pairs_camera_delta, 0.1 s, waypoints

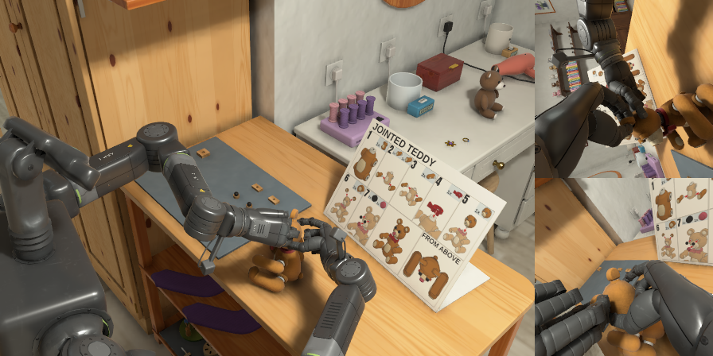R 56 131 1285, -85 -4 52, 46 -54 71, 36, tips 19 14 124, 19 86 125, 6 45 63, -10 43 56, -22 41 51. L 34 118 1242, 34 -2 94, -91 -26 32, 5, tips 14 -35 124, 24 -55 124, 7 -56 125, -10 -43 56, -22 -42 51. Base. Camera 1028, -1 -80 -61

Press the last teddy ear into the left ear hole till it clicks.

R: position x=-2 y=+1 z=-4 rotation rx=-0.2 ry=-0.2 rz=+0.0 grip=-17 thumb thumb_x=+7 thumb_y=+45 thumb_z=-16 index index_x=+1 index_y=-49 index_z=-15 middle middle_x=+0 middle_y=-1 middle_z=+0 ring ring_x=+0 ring_y=+0 ring_z=+0 little little_x=+0 little_y=+0 little_z=+0 | L: position x=+2 y=+3 z=+10 rotation rx=+0.1 ry=-0.2 rz=+0.0 grip=-5 thumb thumb_x=+7 thumb_y=-41 thumb_z=-23 index index_x=-5 index_y=+20 index_z=-10 middle middle_x=-2 middle_y=+21 middle_z=-12 ring ring_x=+0 ring_y=+1 ring_z=+0 little little_x=+0 little_y=+0 little_z=+0 | base forward=+0 left=+0 turn_left=+0.0
